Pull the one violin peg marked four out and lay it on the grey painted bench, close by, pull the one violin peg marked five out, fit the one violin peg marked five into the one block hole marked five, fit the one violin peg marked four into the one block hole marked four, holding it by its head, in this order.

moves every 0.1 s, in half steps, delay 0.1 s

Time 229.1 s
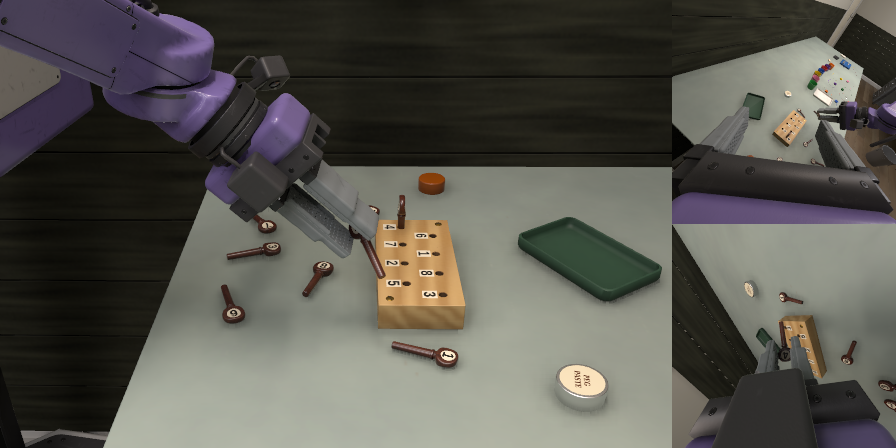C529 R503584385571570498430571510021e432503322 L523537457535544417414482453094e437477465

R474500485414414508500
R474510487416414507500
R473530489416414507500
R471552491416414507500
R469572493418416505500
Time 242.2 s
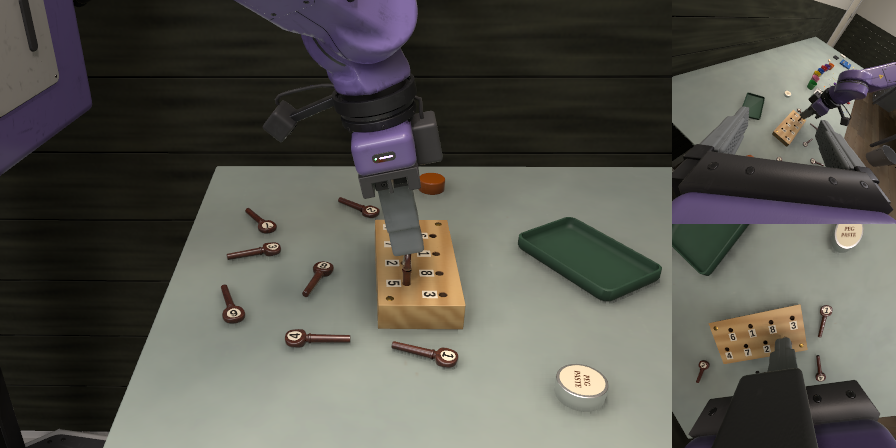C529 R515592394522598500496501400000e446499349 L522537457535544418413482453094e437477465

R498500498
R500498498498502502527
hold
R500498500500500500500
hold
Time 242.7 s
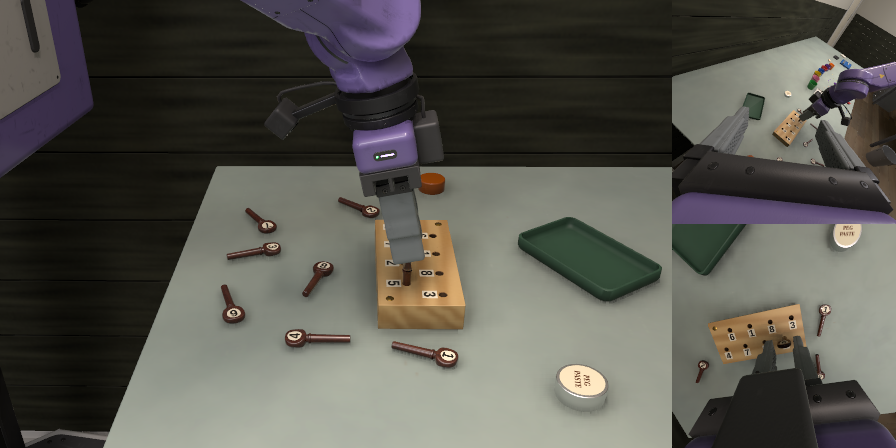C529 R515592394521598499495500400027e446498349 L523537457535544418414482453094e437477465

R500500500
R500508498
R500516498
R500524500
R500524500
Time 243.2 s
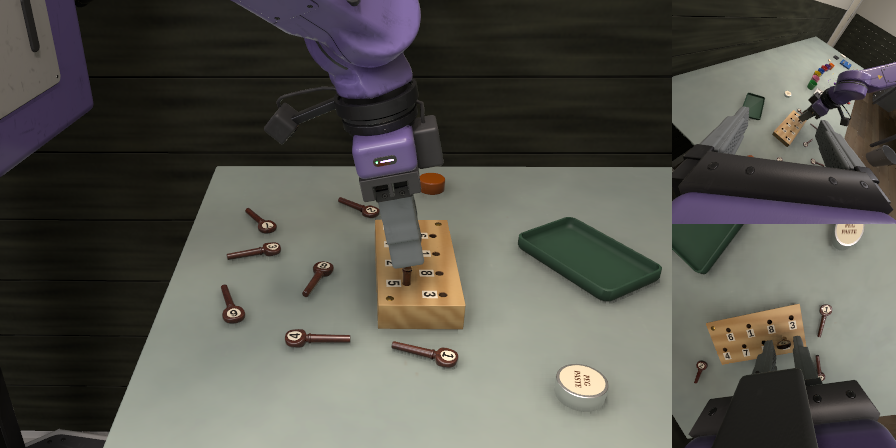C529 R515594394521598499496500400027e446499349 L523537457535544418414482453094e437477465

R500516500
hold
hold
R500500500500500500497
R500500500500500500496
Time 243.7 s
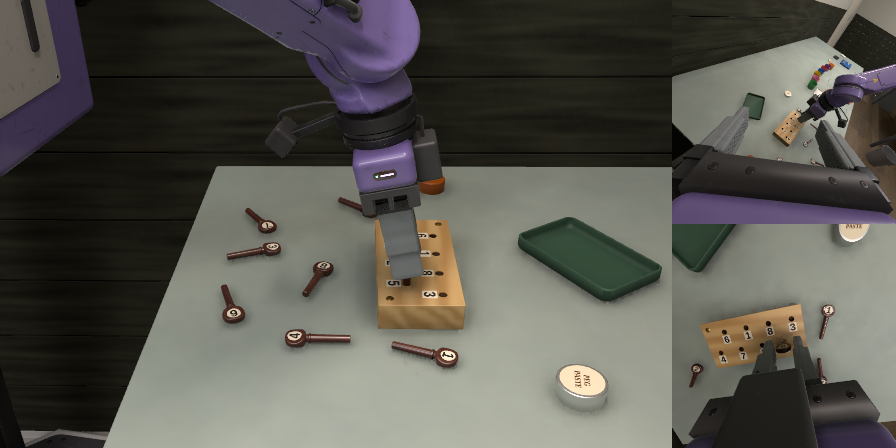C529 R515596394521598499496500400024e447500349 L523537457535544418414482453094e437477465

hold
R500500500500500500497
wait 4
R500498500
R500496500
R500494500
R500492500
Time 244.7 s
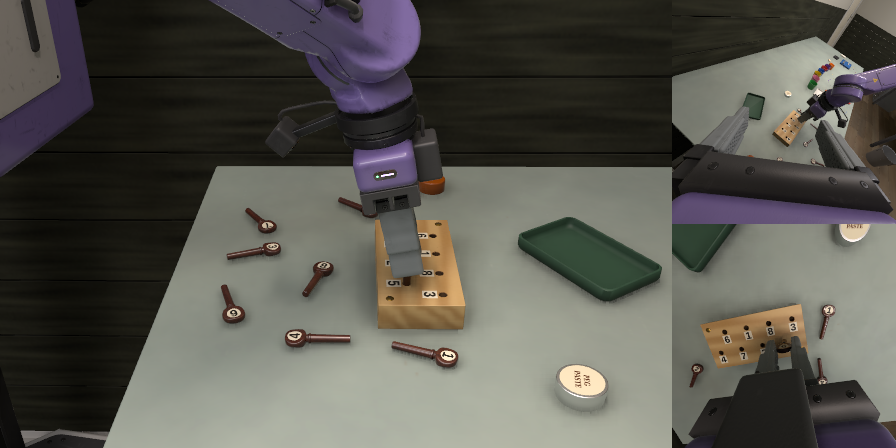C529 R515596394520598499496500400022e447500349 L523537457535544418414482453094e437477465

R500494500500500500496
R500496500500500500509
hold
hold
hold
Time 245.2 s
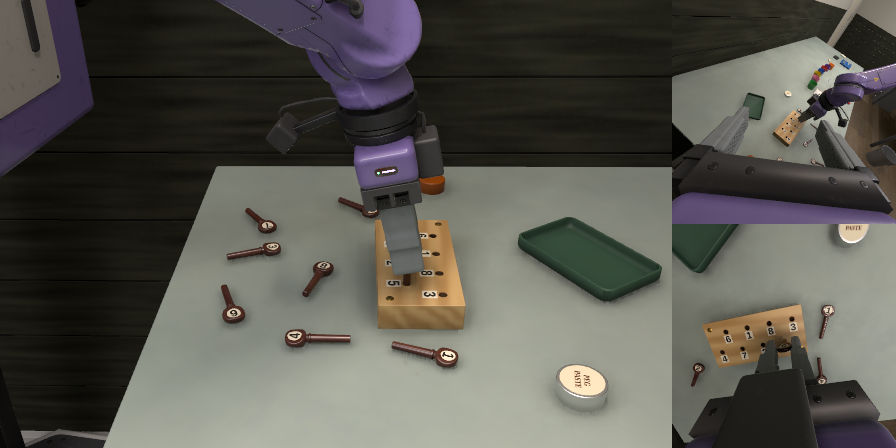C529 R515595394520598499496500400022e447500349 L523537457535544418414482453094e437477465

hold
R498500500500500500510
R498500500500500500508
hold
hold
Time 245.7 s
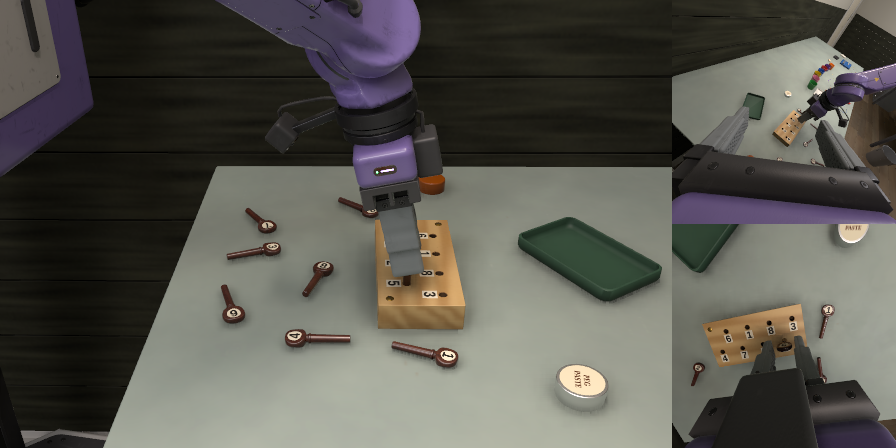C529 R515595394521598499496500400030e447500349 L523537457535544418414482453094e437477465

R500496500
R500490500
R500482500
R500474500
R496472496500500496508
R487478493499500492500
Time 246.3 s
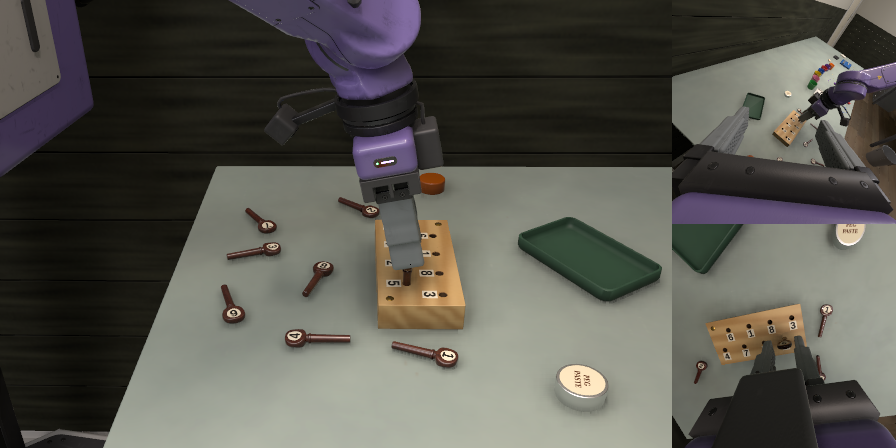C529 R515593394520598499496500400030e446499348 L523537457535544418414482453094e437477465

R472488487498500486500
R455494479500500478500
R441498472498500468500e437440491
R430504470498500464500e426432508
R428514470498498462500e431434534
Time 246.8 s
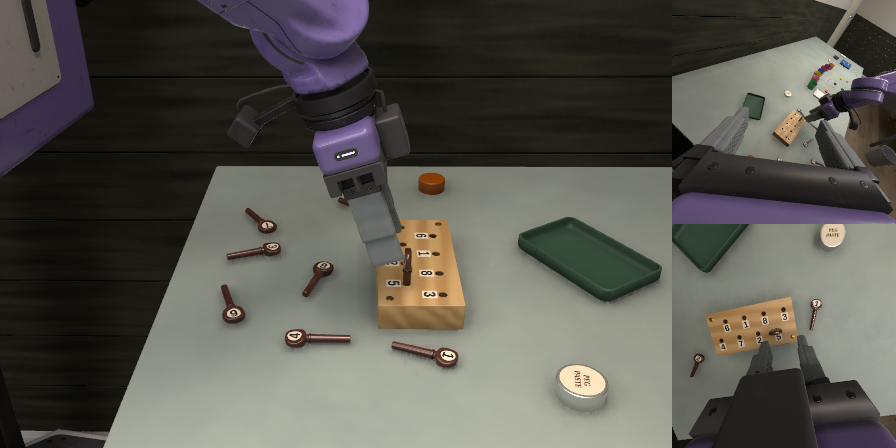C529 R509590391533594499496500400038e438492345 L523537457535544417414482453094e437477466

R430526470498500466500e447448544
R430538472498500468500e471472529
R432544471499500470500
R437544475501498470500
R452534481501498474500
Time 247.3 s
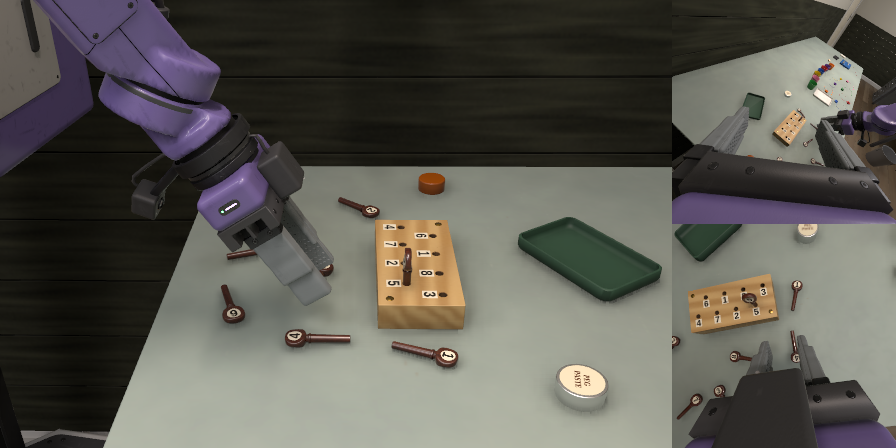C529 R493596384556582497496499400038e428482350 L523537458535544417413482453094e437477466

R466522488502500480500
hold
hold
hold
R500500500
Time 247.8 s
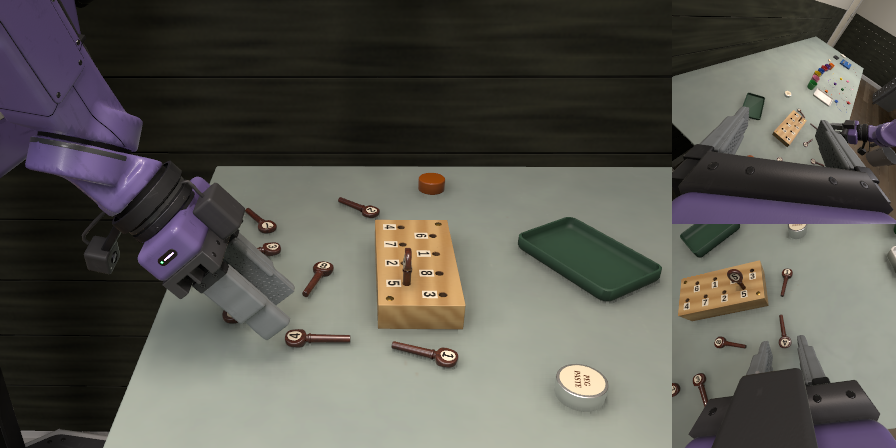C529 R486600381567574498496500400038e432487344 L523537457535544418414482453094e437477465

hold
hold
R504506500
R510512499
R520524500
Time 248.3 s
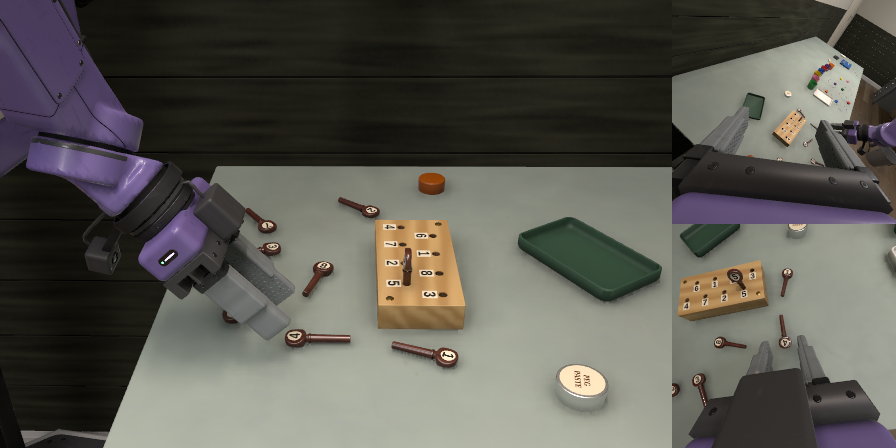C529 R486601381567574498497500400038e432487345 L523537457535544418414482453094e437477465

R526528499
R524528499
R518520500
hold
hold
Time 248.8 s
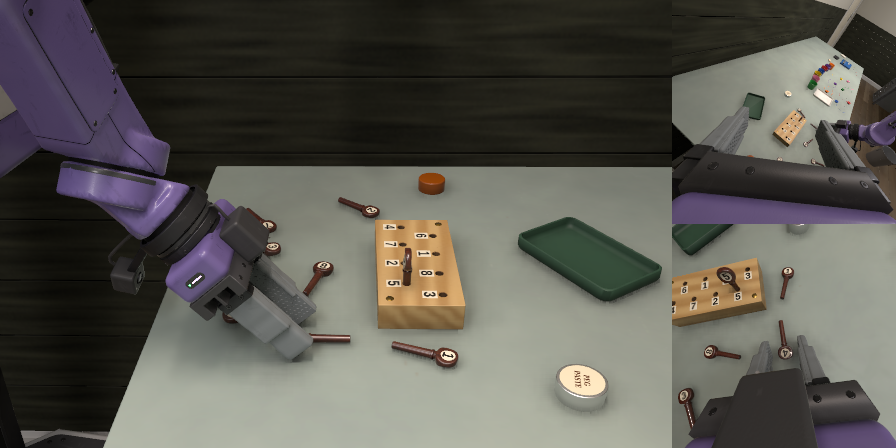C529 R491606381567574498496500400038e438491345 L523537457535544418414482453094e437477465

hold
R500500500500498500462
hold
hold
hold
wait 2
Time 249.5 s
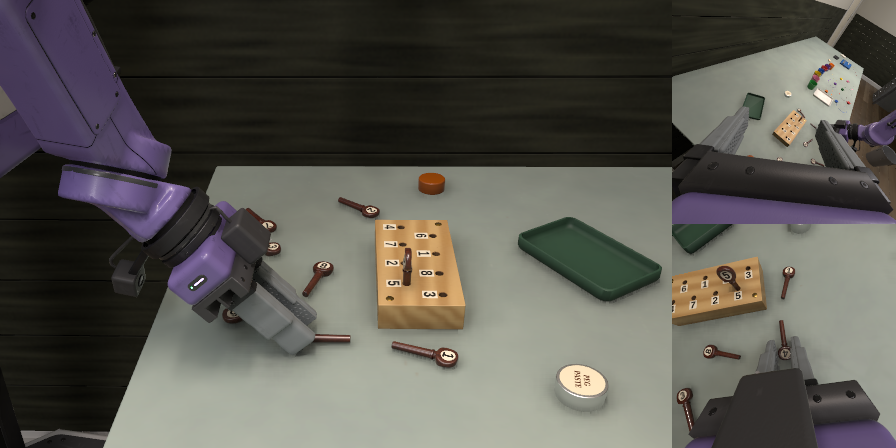C529 R491606381567574498497500400021e438492345 L523537457535544418414482453094e437477465

R500490500
R502480500502502500500
R504458504508512499500
R509440511520524498500
R517422522540544496500
R524414532560564495500
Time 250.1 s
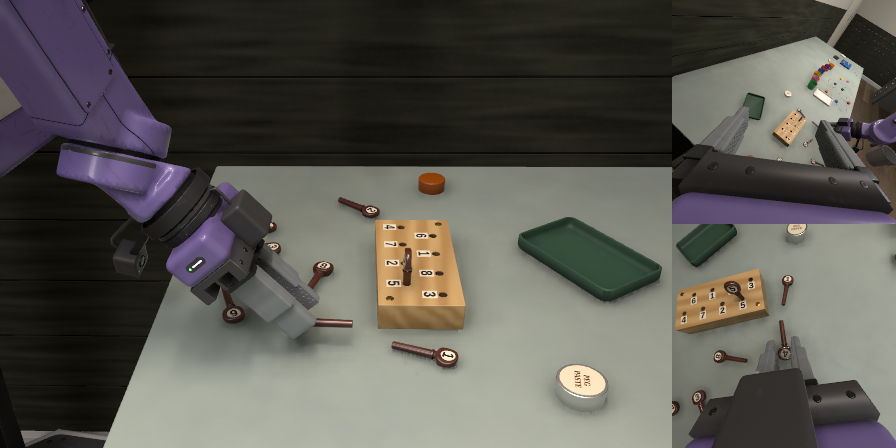C529 R492600382567574498491505400021e434488344 L523537457535544418414482453094e437477465

R530420539574578494500
R531434543580584493500
R531458545582586493500
R531478547584586493500
R532496549584586493500
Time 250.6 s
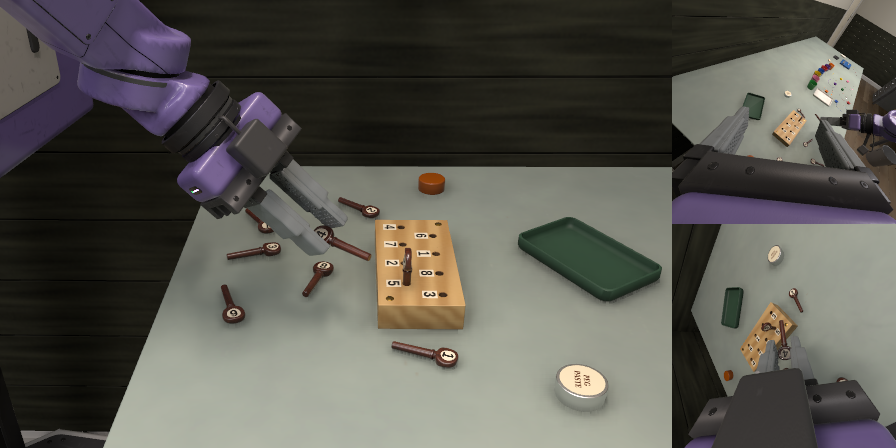C529 R498585390569572498444551435021e430490335 L523537457535544418414482453094e437477465

R530504551584586493500
R528508553586586492500
R528506555586584492500
R529506557585584490500
R531506557586584492500
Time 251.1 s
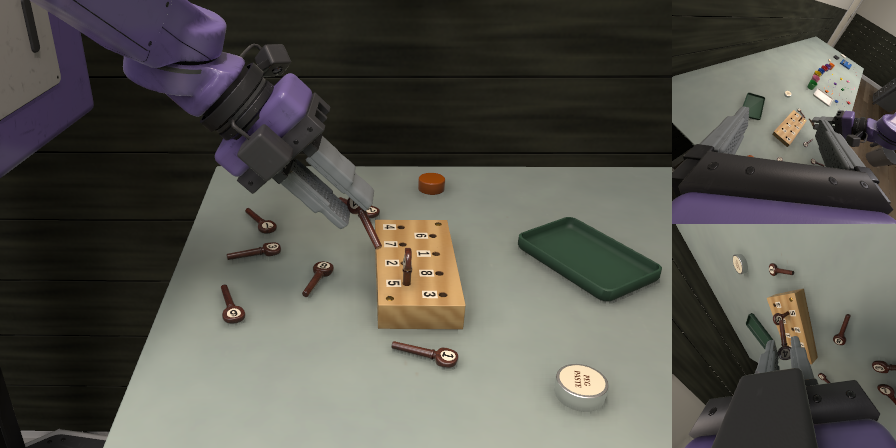C529 R505585402571570497433568531021e444505335 L523537457535544418414482453094e437477465

R531506561588584492500
R531506561588582492500
R531504561585580490500
R531504557580574491500
R523504546564558493500
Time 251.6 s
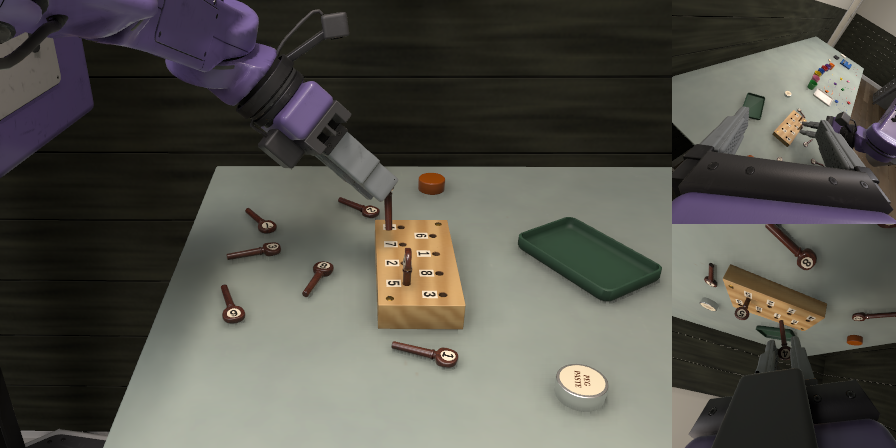C529 R511586414573569497473532591021e453517340 L523537457535544418414482453094e437477465

R516508532546540495500
R508512517526522497500
R503516508
R500516502
R500512500
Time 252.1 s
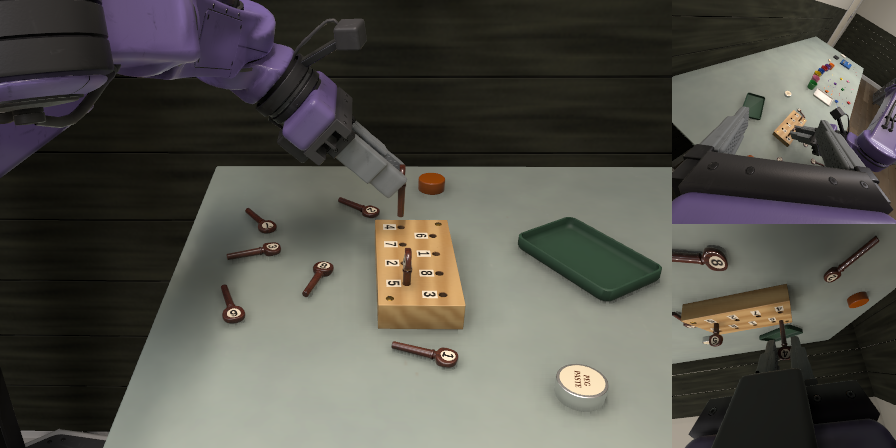C529 R514588421574567497503500600021e457525344 L523537457535544418414482453094e437477465

hold
hold
hold
R500504500
R500506500
R500510500
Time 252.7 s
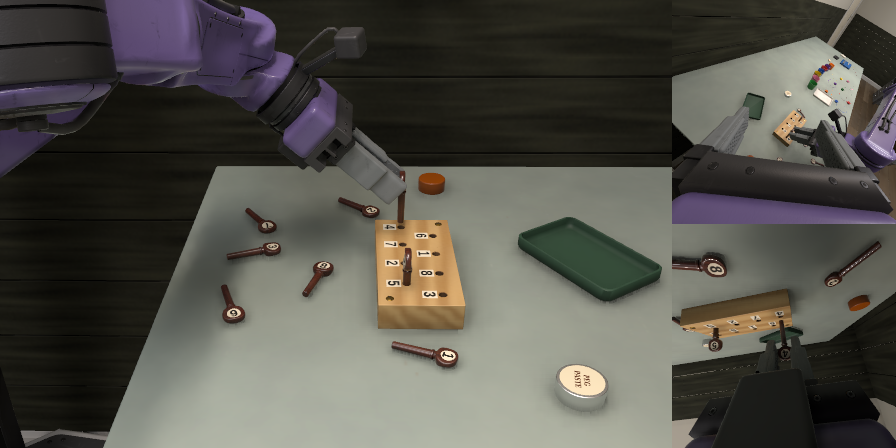C529 R514590421574567498503500600021e457526344 L523537457535544418414482453094e437477465

R500510500
R500510500
R500508500
hold
hold
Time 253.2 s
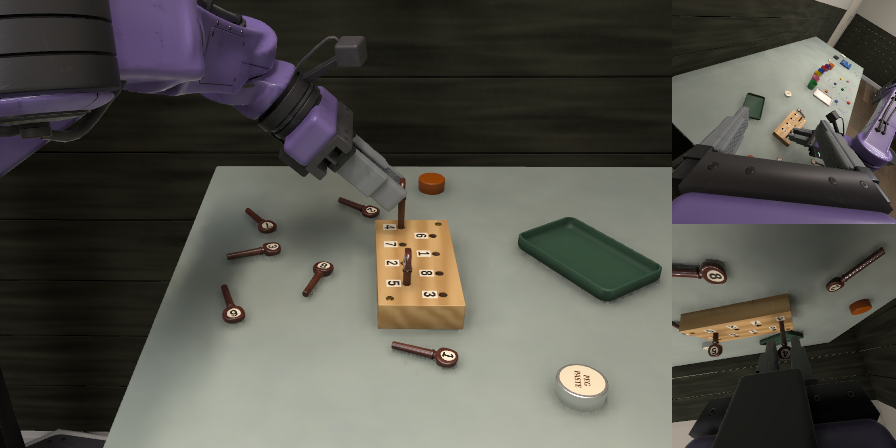C529 R515592421574567498503501600021e458527345 L523537457535544418414482453094e437477465

hold
R500506500
R500510500
R500516500
R500514500
R500514500
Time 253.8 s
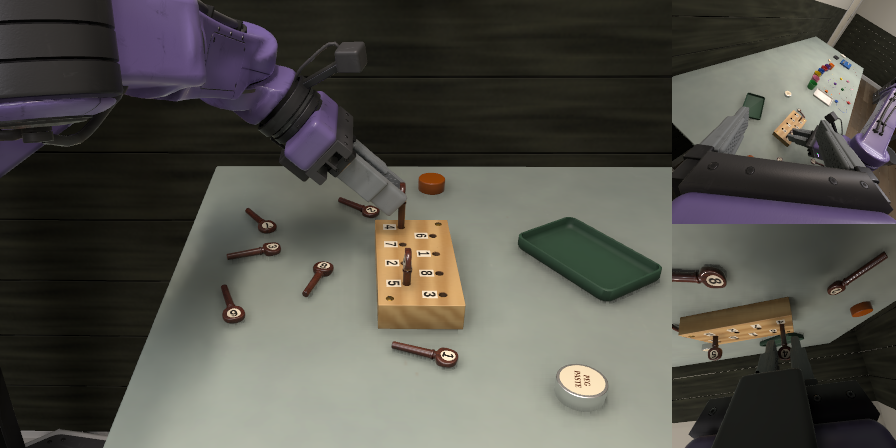C529 R515593421574567498503501600021e458528345 L523537457535544418414482453094e437477465

R500510500500500502510
R500506500500500502507
R500500500500500502500
R500492500499500512500
R502482500500500522500
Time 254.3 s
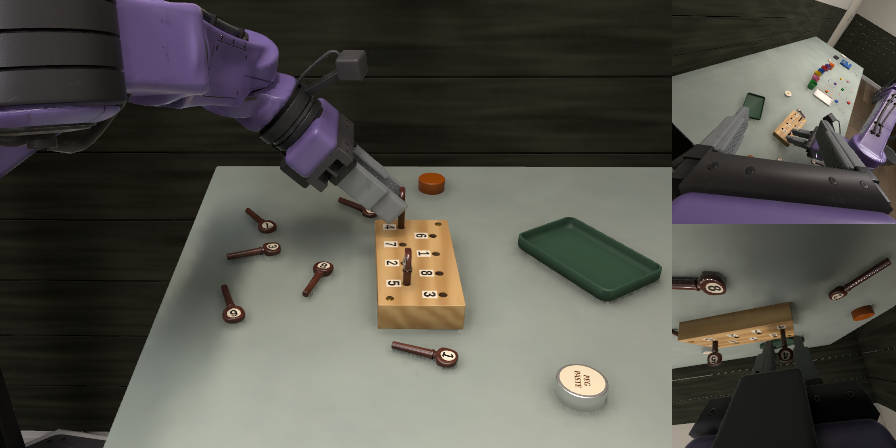C529 R515595421574567497503501600028e458529345 L523537457535544418414482453094e437477465

R506470499502500534500
R508466499503500542500
R506472501503500546500
R504482502503500546500
R500492502503500546500
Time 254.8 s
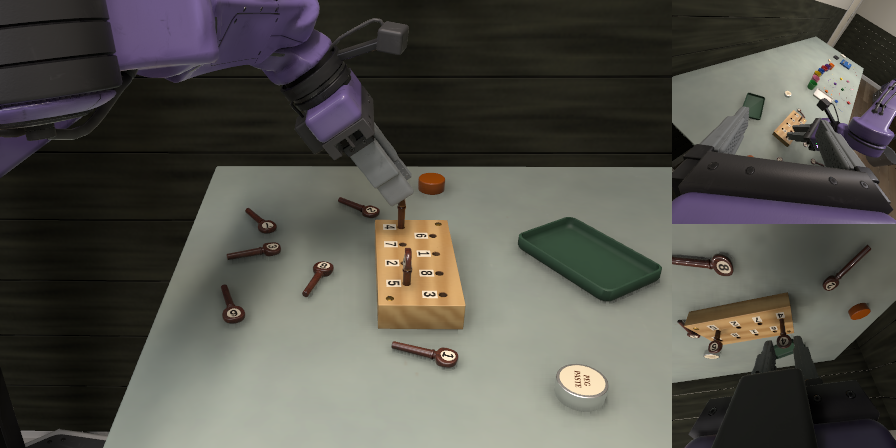C529 R516590421555583498503500600028e458527344 L523537457535544418414482453094e437477465

R500496500503502546472
R500500500501502542500
R500500500502500536500
R498504500500500522500
R500508500
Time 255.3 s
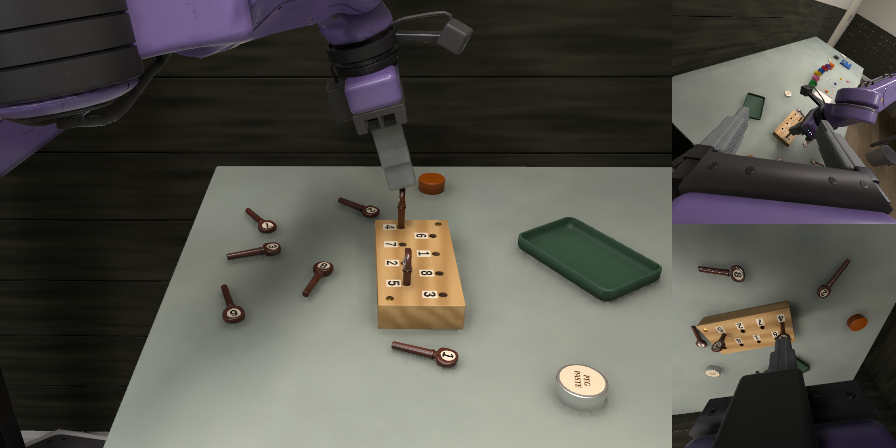C529 R516589421525597499504500600000e459528350 L523537457535544418414482453094e437477465

R500514500
R500520498500500500500
R500524498
R500528498
R500530498
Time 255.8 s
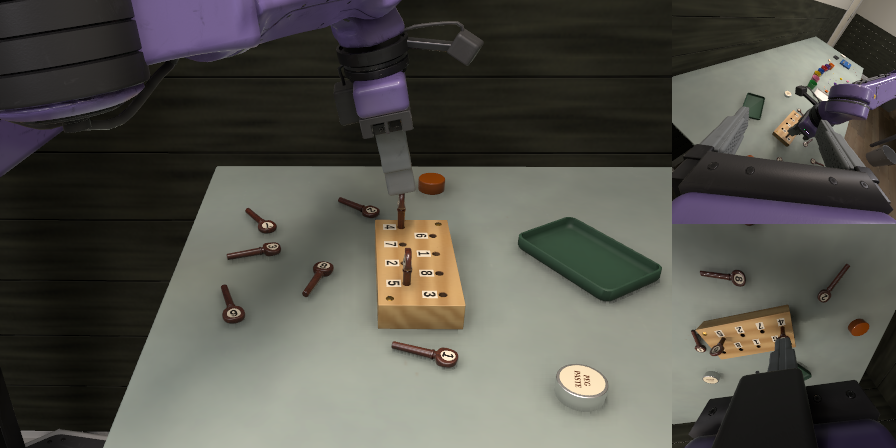C529 R516591421521598500504500600000e460529351 L523537457535544418413482453094e437477465

R500532498
R500524498
hold
hold
hold
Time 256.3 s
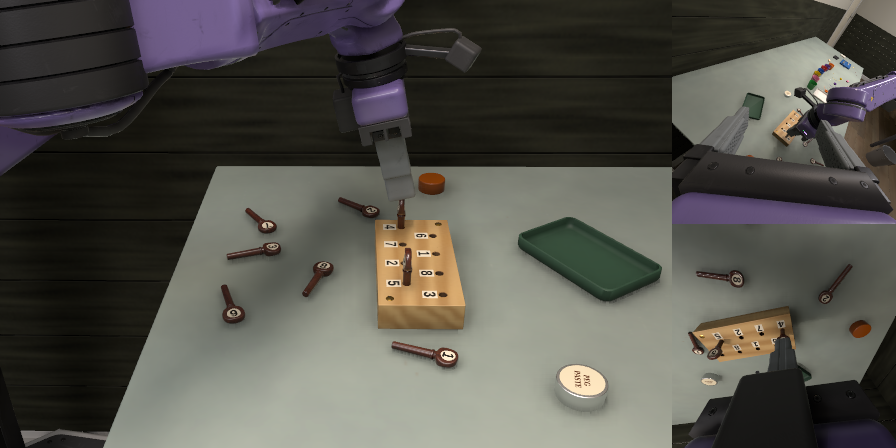C529 R516592421522597500503500600000e460530351 L523537457535544418413482453094e437477465

R500512498
R500504498
R500500498
R500498498500500502527
R500496498
hold
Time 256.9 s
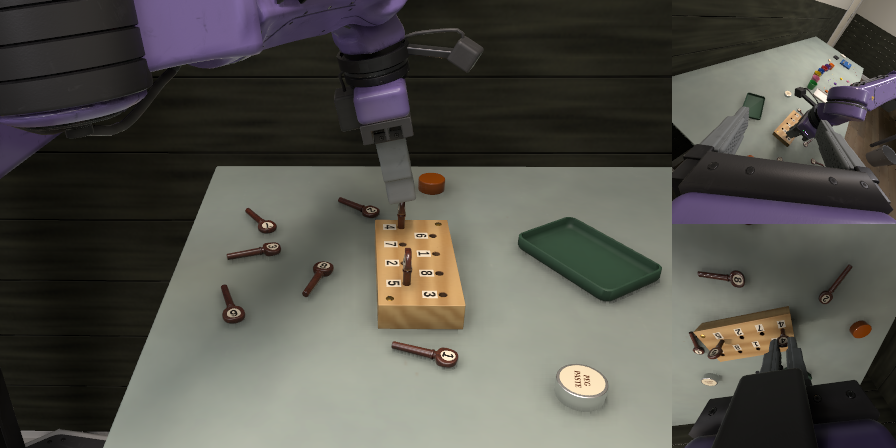C529 R516592421521598499503500600026e460530351 L523537457535544418414482453094e437477465

R500498500
R500502500
R500508500
R500516500
R500522500
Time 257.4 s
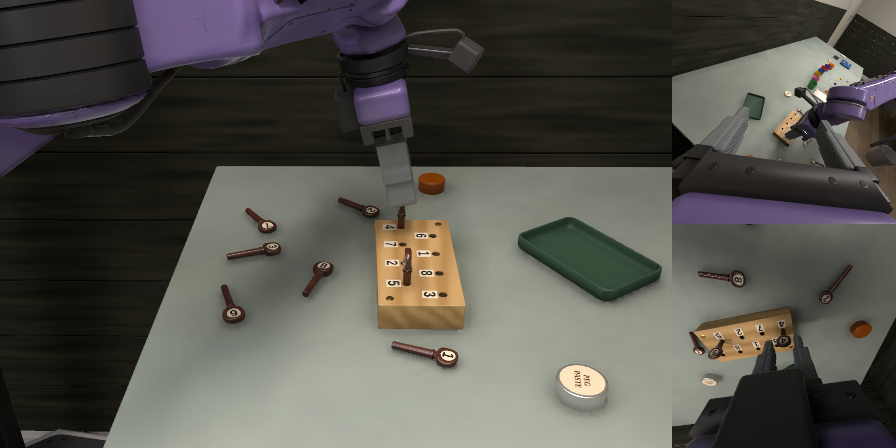C529 R516592421521598500503500600027e460530351 L523537457535544418414482453094e437477465

R500524500
R500518500
hold
hold
R500500500500500500497
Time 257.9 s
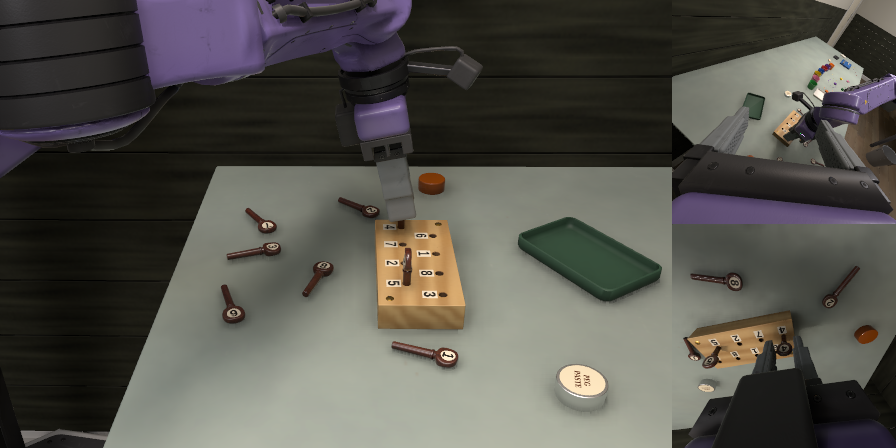C529 R516596421521598500503500600027e460532351 L523537457535544418414482453094e437477465

R500498500500500500496
hold
R500500500500500500497
R498500500
hold
hold
